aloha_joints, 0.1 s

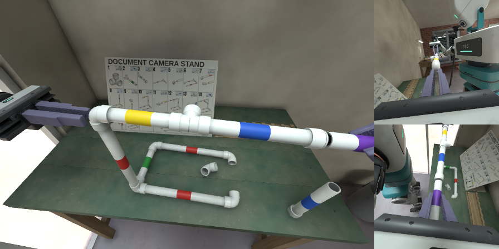R joints 143 107 -93 124 -44 106 -30, 246 -322 355, 20 59 -78, 95 -32 0, 26. L joints 82 62 -87 86 -3 84 -95, 409 155 342, -32 -95 0, -95 32 0, 12. Torso joints 385. Base. Head -10 44. Camera 151 -14 538, 71 -12 -69, -17 -98 0
[1.435, 1.078, -1.526, 1.506, -0.052, 1.473, -1.651, 0.09, 2.496, 1.860, -1.620, 2.164, -0.760, 1.858, -0.520, 0.20, 0.385, 0.000, 0.000, 0.000, -0.174, 0.767]

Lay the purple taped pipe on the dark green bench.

[1.433, 1.079, -1.524, 1.521, -0.053, 1.459, -1.650, 0.09, 2.492, 1.852, -1.622, 2.178, -0.763, 1.835, -0.515, 0.00, 0.385, 0.000, 0.000, 0.000, -0.174, 0.766]
